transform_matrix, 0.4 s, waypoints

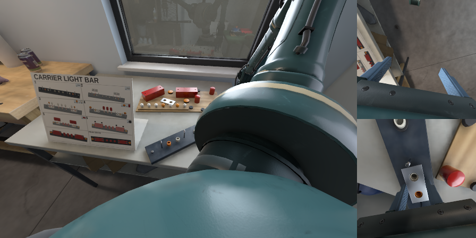R 146 -606 42, 0 0 -100, 93 -38 0, 40. L 482 231 285, 0 0 -100, 0 100 0, 110. Base. Head -52 46. Camera 79 -63 474, 43 -55 -72, -78 -62 0
right matrix: 0.378 0.926 -0.002 0.146 0.926 -0.378 0.000 -0.606 -0.001 -0.001 -1.000 0.042; gripper: 0.040
left matrix: -1.000 0.000 0.000 0.482 0.000 1.000 -0.001 0.231 0.000 -0.001 -1.000 0.285; gripper: 0.110
base: 0.000 0.000 0.000
head: -0.899 0.800

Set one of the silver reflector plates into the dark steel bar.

right matrix: 0.378 0.926 -0.001 0.146 0.926 -0.378 0.000 -0.606 -0.001 -0.001 -1.000 0.032; gripper: 0.035
left matrix: -1.000 0.000 0.000 0.482 0.000 1.000 0.000 0.231 0.000 0.000 -1.000 0.285
